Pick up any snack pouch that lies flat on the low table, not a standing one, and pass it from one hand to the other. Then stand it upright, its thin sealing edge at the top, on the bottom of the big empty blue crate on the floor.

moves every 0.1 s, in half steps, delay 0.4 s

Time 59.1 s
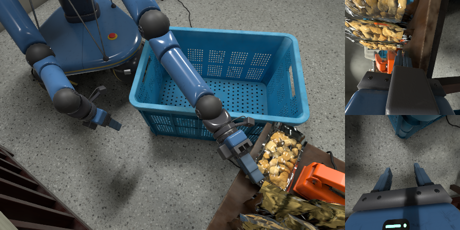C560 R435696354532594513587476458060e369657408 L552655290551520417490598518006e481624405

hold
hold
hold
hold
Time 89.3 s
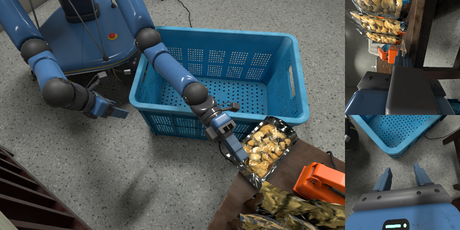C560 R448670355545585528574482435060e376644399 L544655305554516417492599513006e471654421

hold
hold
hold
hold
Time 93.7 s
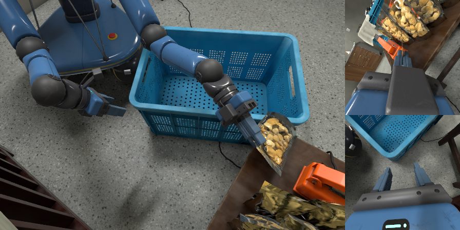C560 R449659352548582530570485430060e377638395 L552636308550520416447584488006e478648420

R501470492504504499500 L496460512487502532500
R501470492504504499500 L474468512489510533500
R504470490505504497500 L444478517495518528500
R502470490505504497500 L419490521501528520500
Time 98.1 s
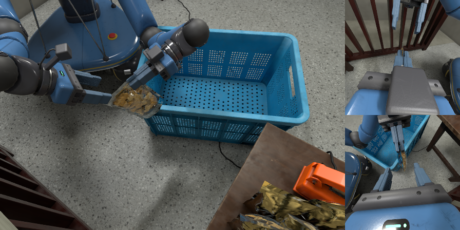C560 R451621341560573534554494416060e377611383 L466629350421530447446505584006e474661431

hold
hold
hold
hold
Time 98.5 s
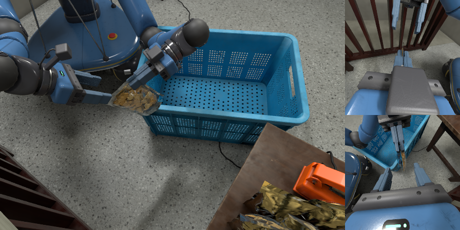C560 R451621341560573534554494416060e377611383 L466629350421530447446505584006e474660431

hold
hold
hold
hold
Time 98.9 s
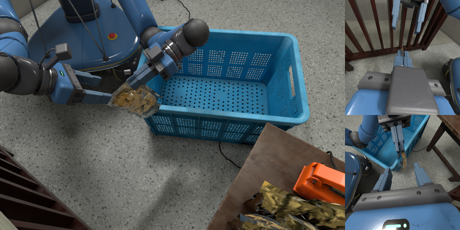C560 R451621341560573534554494416060e377611383 L466629350421530447446505584006e474660431

hold
hold
hold
hold
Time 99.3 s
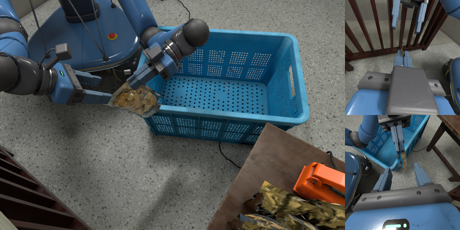C560 R451621341560573534554494416060e377611383 L466629350421530447446505584006e474660431

hold
hold
hold
hold
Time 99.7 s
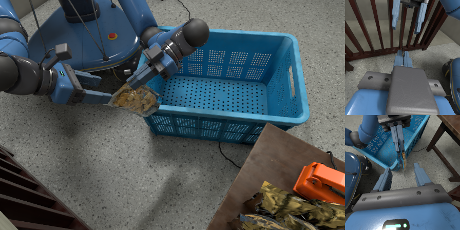C560 R451621341560573534554494416060e377611383 L466629350421530447446505584006e474661431

hold
hold
hold
hold
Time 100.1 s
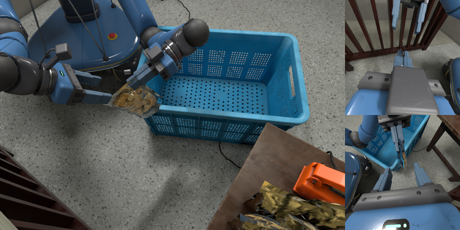C560 R451621341560573534554494416060e377611383 L466629350421530447446505584006e474661431

hold
hold
hold
hold
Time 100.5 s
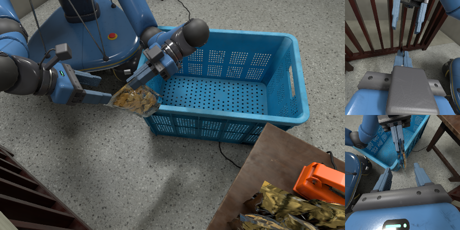C560 R451621341560573534554494416060e377611383 L466629350421530447446505584006e474661431

hold
hold
hold
hold
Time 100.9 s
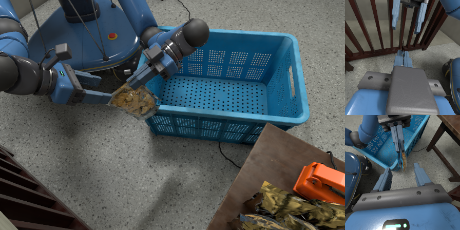C560 R451621341560573534554494416060e377611383 L466629350421530447446505584006e474660431

hold
hold
hold
hold
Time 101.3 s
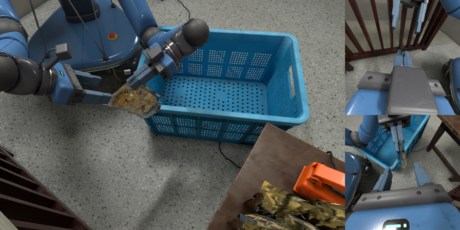C560 R451621341560573534554494416060e377611383 L466629350421530447446505584006e474660431

hold
hold
hold
hold
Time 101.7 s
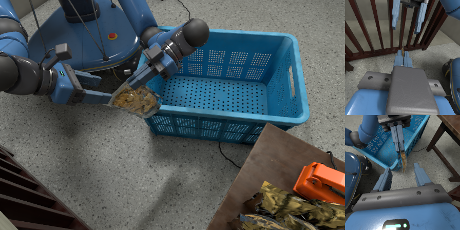C560 R451621341560573534554494416060e377611383 L466629350421530447446505584006e474660431

hold
hold
hold
hold
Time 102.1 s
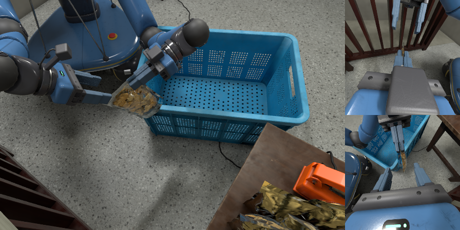C560 R451621341560573534554494416060e377611383 L466629350421530447446505584006e474660431

hold
hold
hold
hold
hold
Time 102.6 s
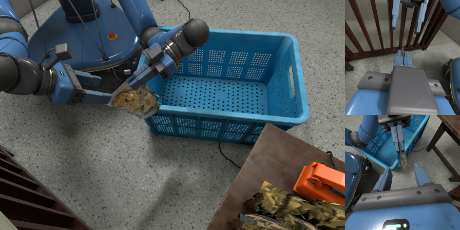C560 R451621341560573534554494416060e377611383 L466629350421530447446505584006e474660431

hold
hold
hold
hold
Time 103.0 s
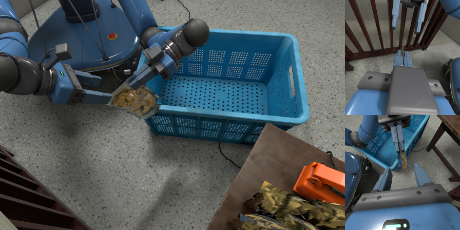C560 R451621341560573534554494416060e377611383 L466629350421530447446505584006e474660431

hold
hold
hold
hold
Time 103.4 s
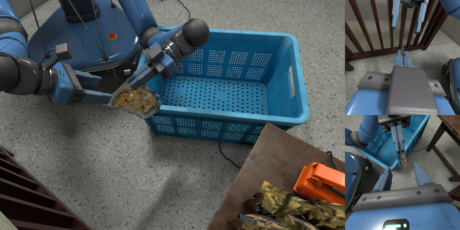C560 R451621341560573534554494416060e377611383 L466629350421530447446505584006e474660431

hold
hold
hold
hold
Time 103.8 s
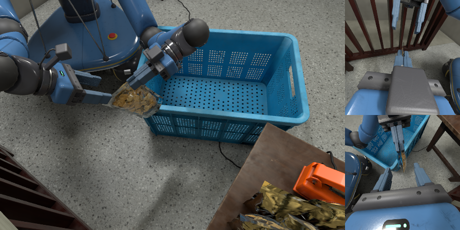C560 R451621341560573534554494416060e377611383 L466629350421530447446505584005e474660431

hold
hold
hold
hold
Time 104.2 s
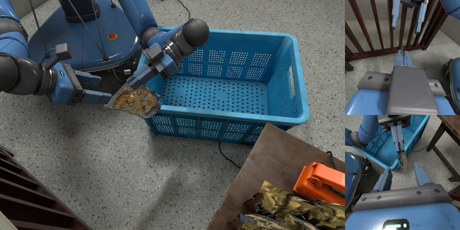C560 R451621341560573534554494416060e377611383 L466629350421530447446505584005e474660431

hold
hold
hold
hold
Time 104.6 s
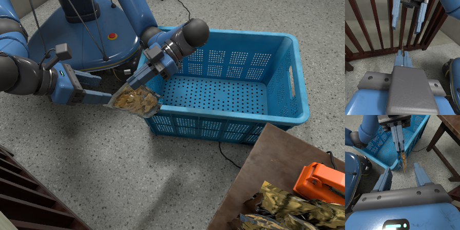C560 R451621341560573534554494416060e377611383 L466629350421530447446505584005e474660431

hold
hold
hold
hold
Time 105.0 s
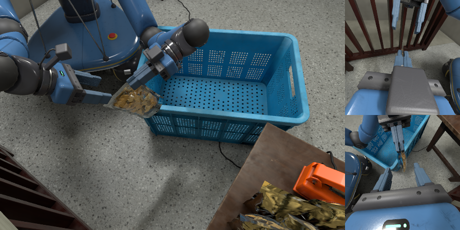C560 R451621341560573534554494416060e377611383 L466629350421530447446505584005e474660431

hold
hold
hold
hold
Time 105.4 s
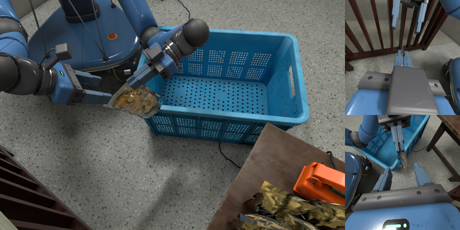C560 R451621341560573534554494416060e377611383 L466629350421530447446505584005e474660431

hold
hold
hold
hold
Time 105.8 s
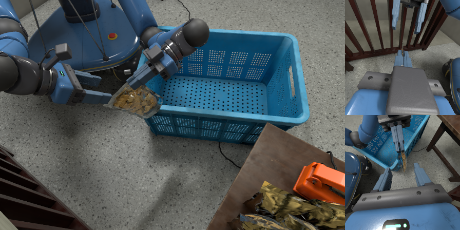C560 R451621341560573534554494416060e377611383 L466629350421530447446505584005e474660431

hold
hold
hold
R502502502
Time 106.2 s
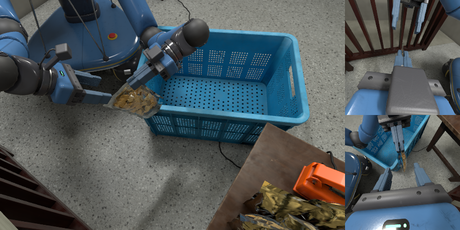C560 R451621341560573534554494416060e377611383 L466629350421530447446505584005e474660431

R515514507504498503500
R529528511507496507474
R532534515505496507500
R529536519501498504500
R527536519
R526534516
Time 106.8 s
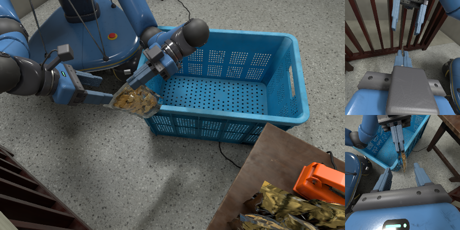C560 R454624342558573536555497416060e379608384 L466629350421530447446505584005e474660431

R522530516
R518524513
R511514508
hold
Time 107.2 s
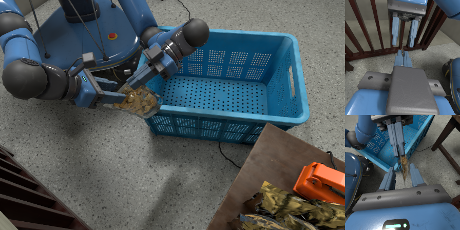C560 R459631345556574538556500417034e382609386 L466629350421530447446505584005e474661431

hold
R500498500500500500466
hold
hold
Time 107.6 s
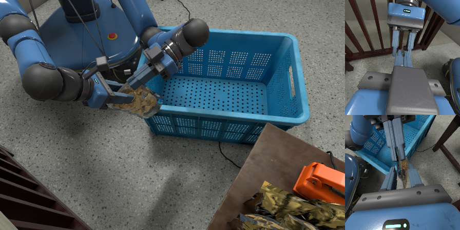C560 R463636348556574538556500417034e384612388 L466629350421530447446505584005e474660431

hold
hold
hold
hold
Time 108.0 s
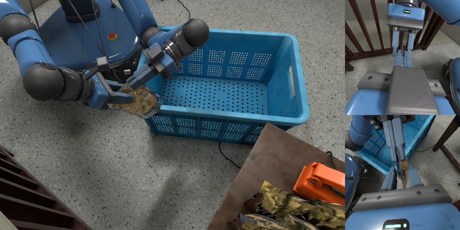C560 R463636348556574538556500417019e384612388 L466629350421530447446505584005e474660431

hold
hold
hold
hold
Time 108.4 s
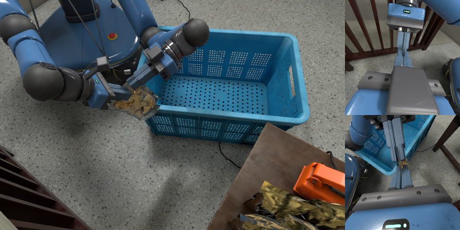C560 R463636348556574538556500417006e384612388 L466629350421530447446505584005e474660431

hold
hold
hold
hold
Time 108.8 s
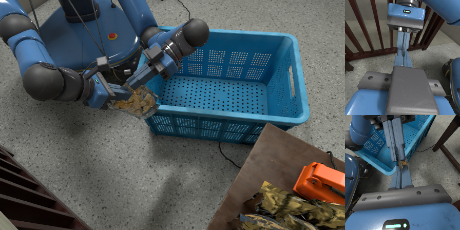C560 R463636348556574538556500417006e384612388 L466629350421530447446505584005e474660431

hold
hold
hold
hold
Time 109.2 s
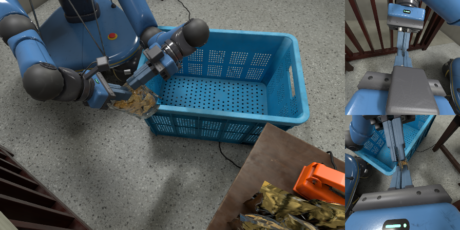C560 R463636348556574538556500417006e384612388 L466629350421530447446505584005e474660431

hold
hold
hold
hold
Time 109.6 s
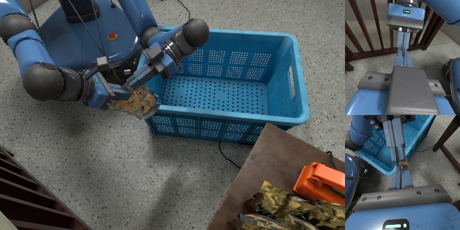C560 R463636348556574538556500417006e384612388 L466629350421530447446505584005e474660431

hold
hold
hold
hold
hold
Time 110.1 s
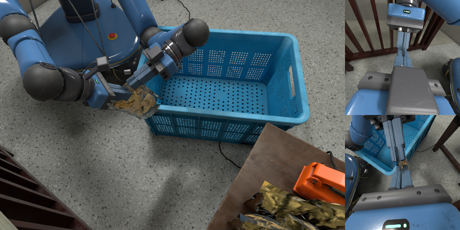C560 R463636348556574538556500417006e384612388 L466629350421530447446505584005e474660431

hold
hold
hold
hold
hold
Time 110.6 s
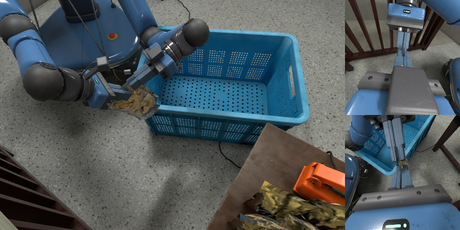C560 R463636348556574538556500417006e384612388 L466629350421530447446505584005e474660431

hold
hold
hold
hold
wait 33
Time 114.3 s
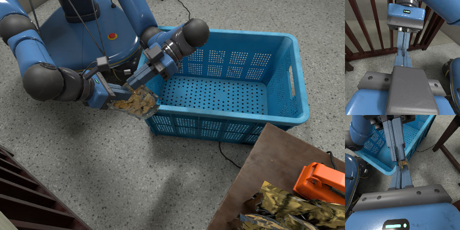C560 R463636348556574538556500417006e384612388 L466629350421530447446505584005e474660431

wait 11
L498500500500500500536
hold
L500498500
hold
hold
hold
hold
hold
L509496506
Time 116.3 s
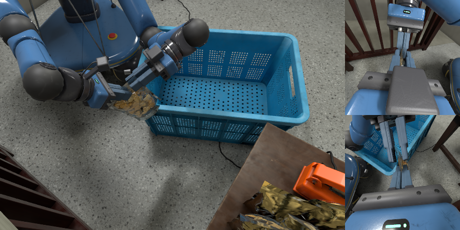C560 R463636348556574538556500417006e384612388 L466629350421530447446505584032e474660431

R500500500500500502500 L531488521
R498500500497500506500 L557480538500498500500
R498496500492500511500 L575476547500492500500
R498494500487500516500 L587478553500486500500
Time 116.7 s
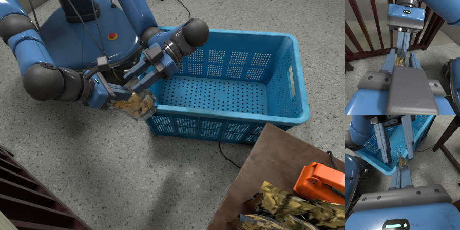C560 R463636348556574538556500417006e384612388 L467629350421530447446505584041e474660431

R498492502484500522500 L591480553500480500500
R499490506484502526500 L593482552500476500500
R505486517484506526500 L593482550498476500500
R513486531486510524500 L593484550500476500500
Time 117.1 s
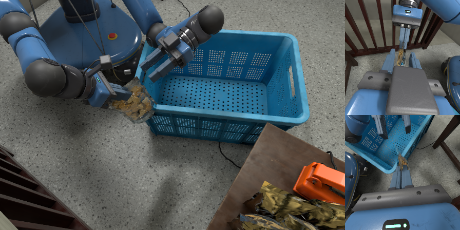C560 R463636348550580534556500417006e386609389 L483624360424530442441505580041e482658436

R523490544489514518500 L591484549500476500500
R533492558492518511500 L584484546500478500500
R539492569497520506500 L567488537500482500500
R544496578500522502500 L544492526500488500500
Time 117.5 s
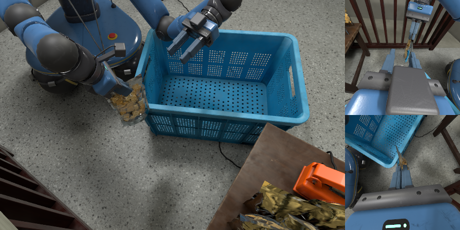C560 R464634351534591522553500415006e392606393 L503621371436530429427505568041e491657444

R547498583500524500500 L520496511
R547504583502524500500
R544514580502522500500 L500498500
R541528574500520500500
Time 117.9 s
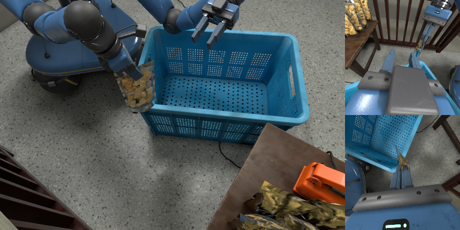C560 R473632366532594513539500408006e399614403 L518618380446530421418505558041e496655451

R536544563500518500500
R528564549500514500500
R520584536500510500500
R514594525500506498500
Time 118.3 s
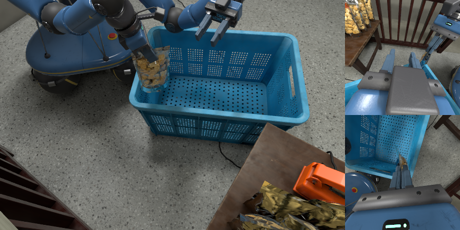C560 R483636384533594508522500403006e404621414 L519618380446530421418505557041e497654451

R508600513500504498500
R501602504
R500602500
R500602500
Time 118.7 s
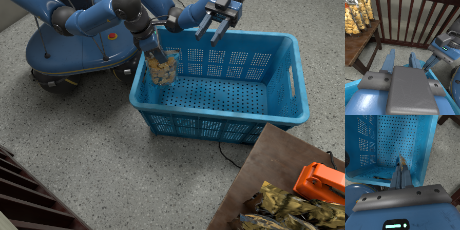C560 R488653392534594505514500401006e403632422 L519618380446530421418505557041e497654451

R500602500
R498602500
R498600500
R500598500
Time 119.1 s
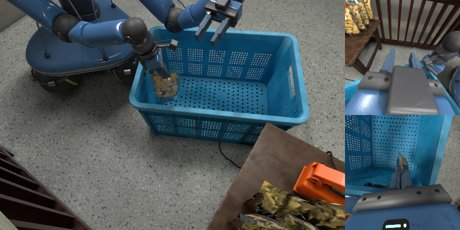C560 R488676393534594505513500401006e399641424 L519618380446530421418505557041e497654451

R500592500
R500580500
R500560500
R500542500
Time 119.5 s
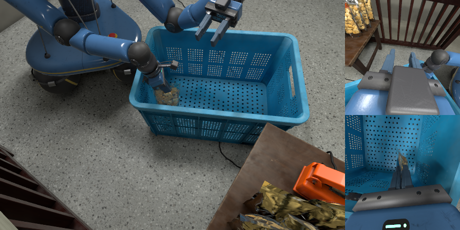C560 R488696393534594505513501401006e397645426 L519618380446530421418505557041e497654451

R500526500
R500518500
R500516500
R500512500
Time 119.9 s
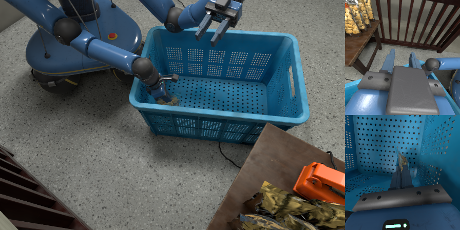C560 R488714393534594505513500401006e398643425 L519618380446530421418505557041e497654451

R500504500
R500500500
hold
hold
